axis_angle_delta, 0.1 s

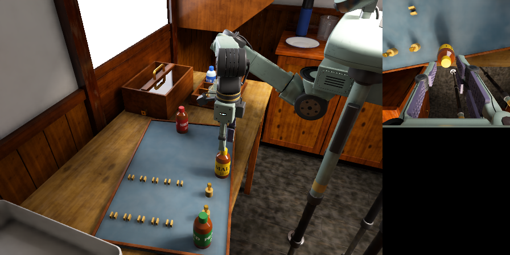R 387 376 153, 0 0 -100, 22 -98 0, 36. Base. Camera 120 952 665, 45 -67 -59, -83 -55 -1

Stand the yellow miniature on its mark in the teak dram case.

position: 0.0 0.0 -0.2; rotation: 0.85 0.37 0.38 0.1
base: 0.0 0.0 0.0
